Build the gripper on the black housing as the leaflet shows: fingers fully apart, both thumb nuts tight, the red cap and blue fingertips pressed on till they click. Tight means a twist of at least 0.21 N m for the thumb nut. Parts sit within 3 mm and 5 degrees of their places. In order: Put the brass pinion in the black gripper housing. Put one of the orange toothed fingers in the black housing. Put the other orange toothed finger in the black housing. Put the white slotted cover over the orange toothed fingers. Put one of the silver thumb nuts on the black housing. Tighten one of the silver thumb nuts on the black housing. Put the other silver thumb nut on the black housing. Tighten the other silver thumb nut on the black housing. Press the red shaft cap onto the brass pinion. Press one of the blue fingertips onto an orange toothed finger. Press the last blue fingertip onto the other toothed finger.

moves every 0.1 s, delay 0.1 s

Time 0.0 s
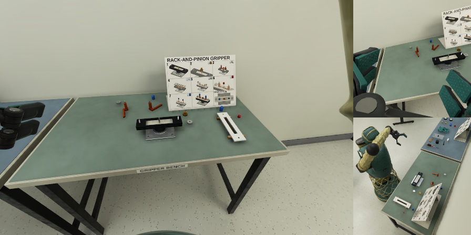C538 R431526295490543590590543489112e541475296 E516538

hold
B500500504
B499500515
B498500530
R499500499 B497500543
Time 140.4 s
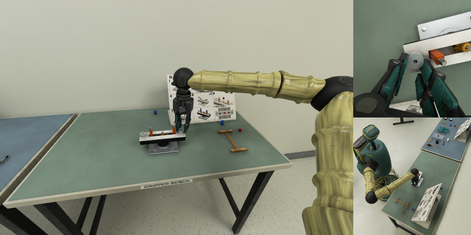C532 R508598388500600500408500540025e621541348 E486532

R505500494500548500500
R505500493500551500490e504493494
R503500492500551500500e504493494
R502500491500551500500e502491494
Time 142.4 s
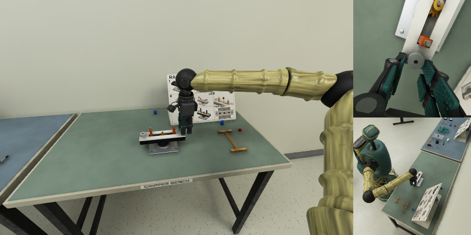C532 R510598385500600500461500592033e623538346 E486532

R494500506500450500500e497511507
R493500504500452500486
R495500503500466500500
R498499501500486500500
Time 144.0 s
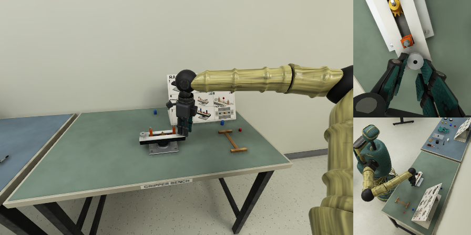C532 R509598381500600501563500578026e623530342 E486532

R499500498500512500500
hold
R500500499
R500500499499500500510
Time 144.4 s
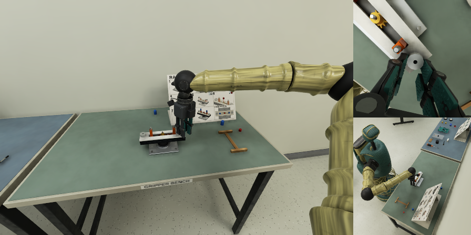C532 R509598380500600501577500564026e622529342 E486532

R500500499499502500507
R499499499
R500499501500485500500
R503499504500464500500
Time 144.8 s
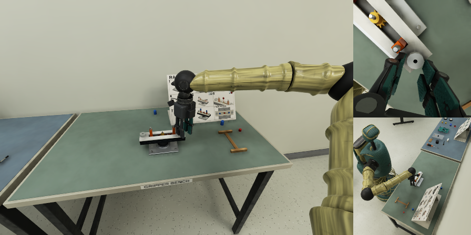C532 R508598380500600500576500565033e622530342 E486532

R504500506500454500500
R503500507500452500500
R501500507500451500500e502514505
R500500507500451500500e500514506
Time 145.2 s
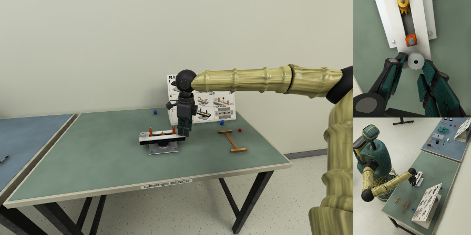C532 R510598383500600500517500598033e624535344 E486532

R499501508500452500500e499512506
R497500507500451500500e497510506
R496500506500450500500e496509506
R495499506500450500500e494508507
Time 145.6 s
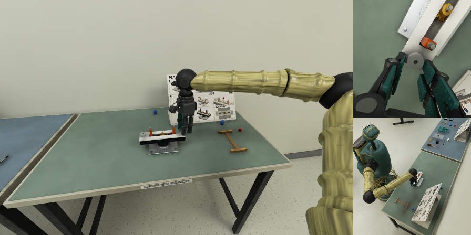C532 R509598386500600500445500584033e623539347 E486532

R494500505500451500485e494508507
R494500503500465500500
R497500501500484500500
R501499498501509500500
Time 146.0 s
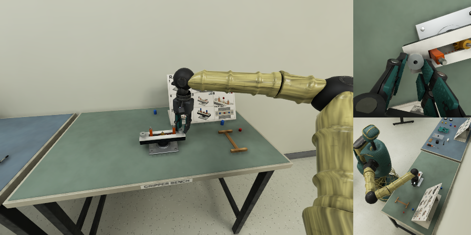C532 R507598388500600500407500537025e621542349 E486532

R505499496501534500500
R506499494500547500500
R505499493500550500490e505493494
R504499492500551500500e504493494
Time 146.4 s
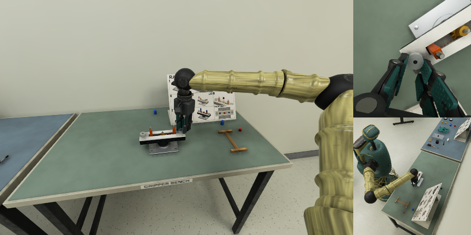C532 R509598387500600500438500578025e623539346 E486532

R502499491500551500500e503491494
R501499491500551500500e502490494
R499499491500550500500e500489495
R498499491500549500500e499489496
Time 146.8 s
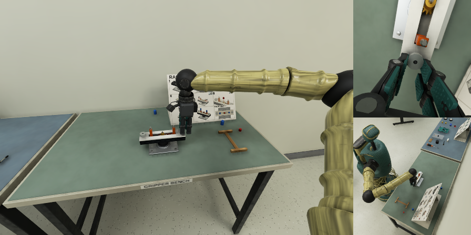C532 R510598383500600500510500599025e623534344 E486532

R496499492500549500500
R495500493500549500510
R496500495500535500508
R498499497500516500500
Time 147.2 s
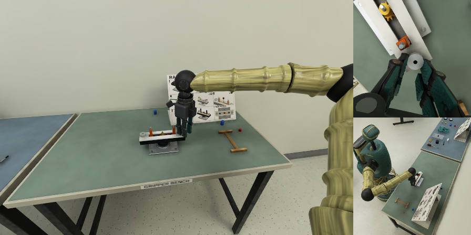C532 R509599380500600500574500568035e622529342 E486532

R501499501500491500500
R503500504500466500500
R504500506500453500500e505515504
R503500507500451500500e504516505
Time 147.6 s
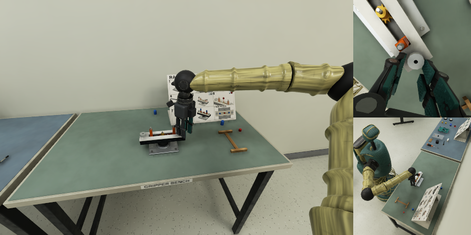C532 R509598381500600500553499585033e623532343 E486532

R502500507499452500500
R500500507499452500500
R499500507500451500500
R497500507500450500500
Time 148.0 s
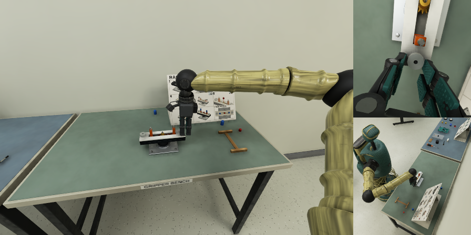C532 R510598384500600500482500598033e623537345 E486532

R496499507500450500500e496511507
R494500506500451500500e496511507
R494500505500451500486e495509507
R495499503500462500500
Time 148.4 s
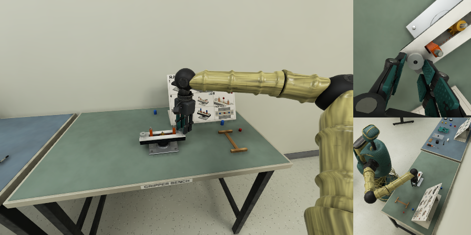C532 R508598387500600500419500559033e621541348 E486532

R497500501500481500500
R501500499500507500500
R504500497500532500500
R505501495501546500500
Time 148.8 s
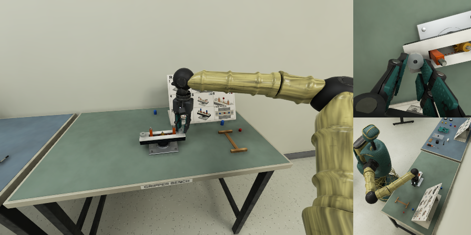C532 R508598388500600500413500549026e622541348 E486532

R505501493500550500490e505493493
R504501493500550500500e503495495
R503500492500549499500
R501500492499549499500
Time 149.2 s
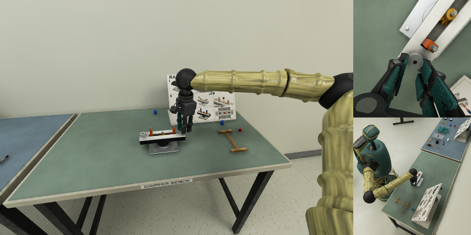C532 R510598385499600501470499595025e624537345 E486532

R500500492499548500500
R498500492500548500500
R497500492499548500500e497490497
R496501492499549500500e496491498
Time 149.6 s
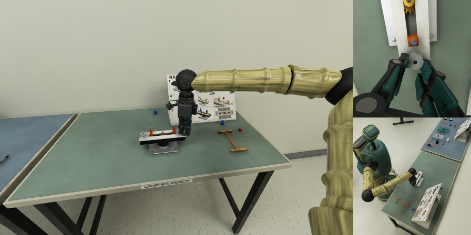C532 R509598382500600501543499590025e623532343 E486532

R496501494499539500510e496492499
R498500496499521500508
R500499500500496500500
R502499503500470500500
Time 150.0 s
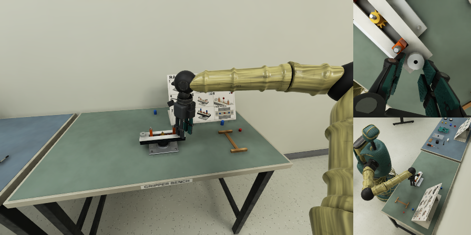C532 R509598380500600500578500563033e622530342 E486532

R503500506500455500500
R503500507500452500500
R502500507500451500500e502514505
R501500507500451500500e500515506
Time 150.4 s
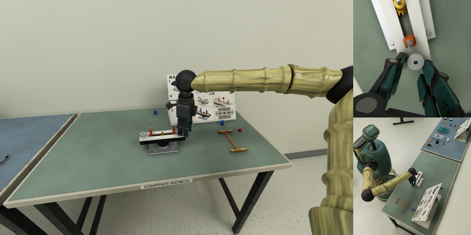C532 R510598383500600500523500597033e623535344 E486532

R500500507500452500500e499511505
R498500507500451500500e496509506
R496500507500450500500e495509507
R494500507500450500500e495509507
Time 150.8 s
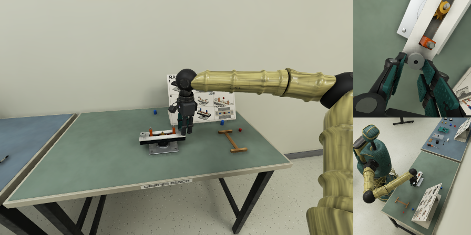C532 R509598386500600500450500587033e623539347 E486532

R494500505500450500500e494509507
R495500503500460500500
R497500501500480500500
hold
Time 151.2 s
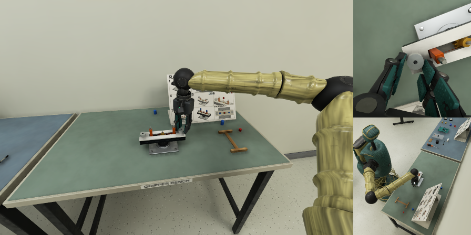C532 R507598388500600500408500539033e621542349 E486532

hold
R499499500500498500486
R499499500500500500500
R502499498500519500500
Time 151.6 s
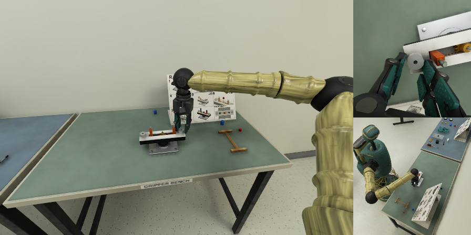C532 R507598388500600500407500537027e621542349 E486532

R505500496501539500500
R505500494500548499500e506493494
R504500493500550500500e504494495
R503500492500550500490e504492494
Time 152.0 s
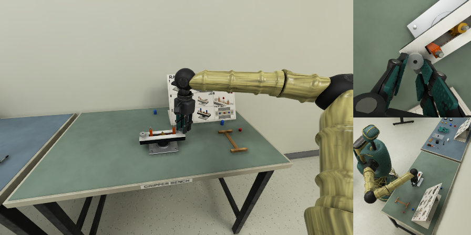C532 R509598386500600500442500581027e623539346 E486532

R502500492500550500500e502490494
R500500492500549500500e501490495
R498500492500548500500e499490496
R497500492500548500500
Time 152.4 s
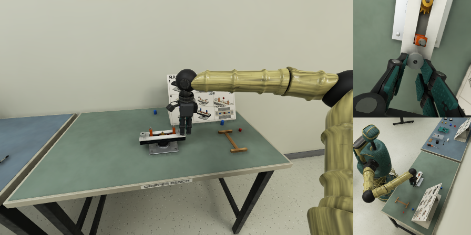C532 R510598383500600500514500599026e623535344 E486532

R496500493500548500500
R495500493500547500510
R496500496500532500507
R498500498500512500500
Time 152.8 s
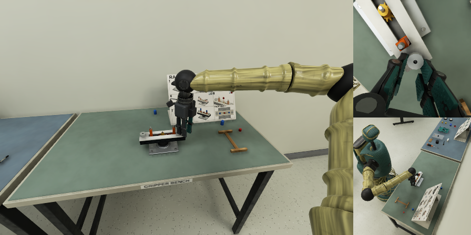C532 R509598380500600500575500567035e622529342 E486532

R501499502500486500500e502506502
R504500505500463500500
R504500506500452500500
R503500506500451500500
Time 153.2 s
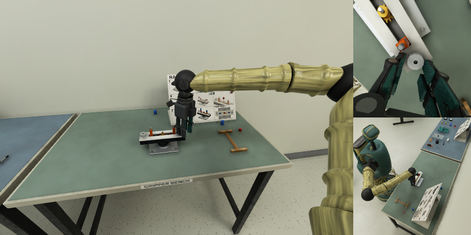C532 R509598382500600500550500586034e623533343 E486532

R501499507500452500500e501513505
R499500508500452500500e501514506
R499501508500451500500
R497500507500451500500
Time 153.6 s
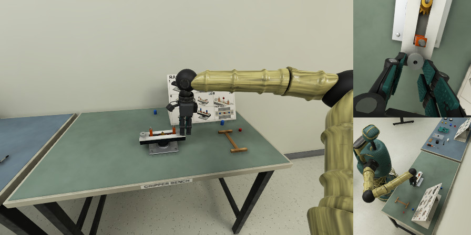C532 R510598385500600500478500598034e623538345 E486532

R495499506500450500500
R494500505500450500500
R494500505500452500485e495510507
R495499503500466500500
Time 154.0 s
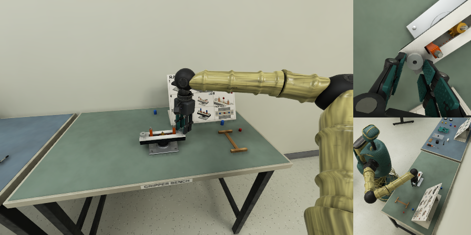C532 R508598388500600500417500556034e621541348 E486532

R498500501500485500500
R501500498501512500500
R504500496501536500500
R505500494500547500500
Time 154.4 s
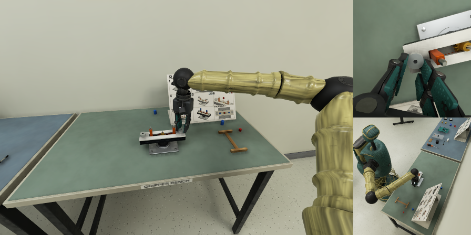C532 R508598388500600500414500551025e622540348 E486532

R504500493500550500490e505493494
R503500492500551500500e504494495
R501500492500550500500e503492495
R500500492500549500500
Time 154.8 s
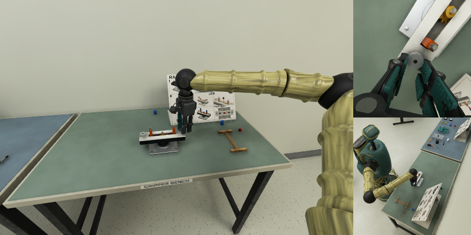C532 R510598385500600500473500596025e623537345 E486532

R498500492500549500500
R497500492500549500500
R496500493500549500500e497490497
R494500493500549500510
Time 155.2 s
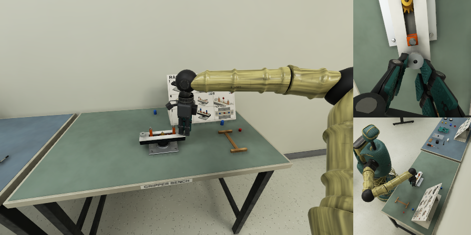C532 R510598382500600500546500589025e623532343 E486532

R495500495500536500508
R497500498500517500500
R501500501500491500500
R503500504500466500500
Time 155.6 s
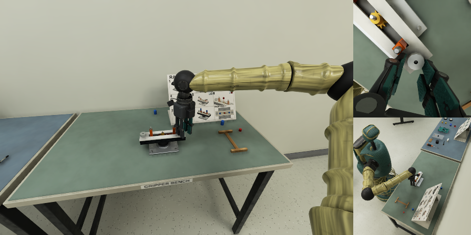C532 R508598380500600500577500564033e622530343 E486532

R504500506500454500500
R503500507500452500500e504514504
R501500507500451500500e503515505
R500500507500451500500e500512505
